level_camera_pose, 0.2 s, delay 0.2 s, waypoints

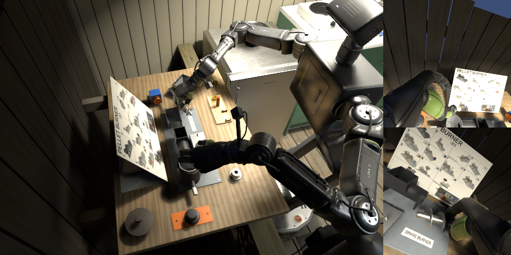R -43 874 854, -5 99 -12, -97 -8 -21, 0, tips 12 40 122, 24 50 124, 7 52 124, -10 42 56, -22 42 51. L -2 631 446, -38 64 67, 87 0 49, 46, tips 15 -16 124, 23 -77 126, 6 -78 125, -10 -40 66, -22 -39 60. Base. Camera 970, 0 77 64, 100 0 0
R489718464495599488403492479000t500500500i500500500m500500500r500500500l500500500 L500658362462564567587500549046t500500500i500500500m500500500r500500500l500500500 B500500500

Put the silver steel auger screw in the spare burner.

R476723465495599489402493481000t509519493i496489495m497491495r500501500 L500658361463564567587500549047i501499499m500499500r500500499l501500499
